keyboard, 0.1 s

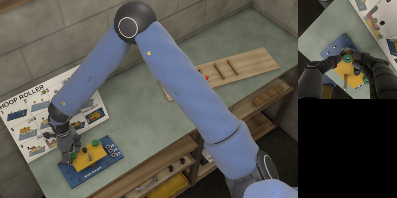R -345 1323 743, 0 100 0, 14 0 99, 31, tips 0 -27 177, 15 26 178, -15 26 178. Base. Camera 1407, -1 79 62, 100 2 0

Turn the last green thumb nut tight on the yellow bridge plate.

> f1 q10
